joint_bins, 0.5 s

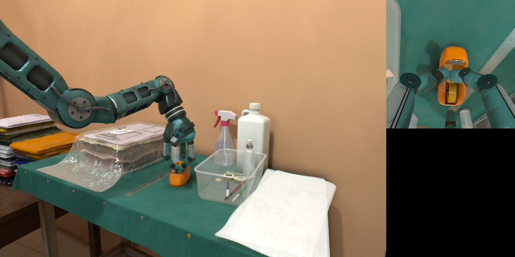R joints 12 38 66 -33 -92 -102, 591 -149 57, 11 9 -99, 4 99 10, 50, tips 0 -10 153, 5 3 151, -73 42 152. Torso joints 628. Camera -76 -643 351, 81 54 -21, 55 -83 0

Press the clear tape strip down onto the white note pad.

129 127 135 128 124 124 60 128 128 129 128 128 128 128 128 128 128
